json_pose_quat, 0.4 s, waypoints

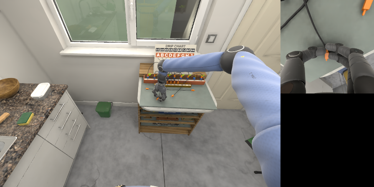R 880 -159 859, -1 1 -100, -68 -73 0, 1, tips 0 -15 159, 15 4 160, -15 14 161. Base. Camera 140 -4 1712, 68 2 -73, 2 -100 0
{"arm": {"position": [0.880, -0.159, 0.859], "rotation": [0.001, -0.931, 0.365, 0.006], "gripper": 0.001, "thumb": [0.000, -0.015, 0.159], "index": [0.015, 0.004, 0.160], "middle": [-0.015, 0.014, 0.161]}, "base": [0.000, 0.000, 0.000]}

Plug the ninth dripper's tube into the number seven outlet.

{"arm": {"position": [0.879, -0.159, 0.855], "rotation": [0.002, -0.931, 0.365, 0.003], "gripper": 0.000, "thumb": [0.000, -0.005, 0.153], "index": [0.015, -0.003, 0.156], "middle": [-0.015, 0.004, 0.156]}}
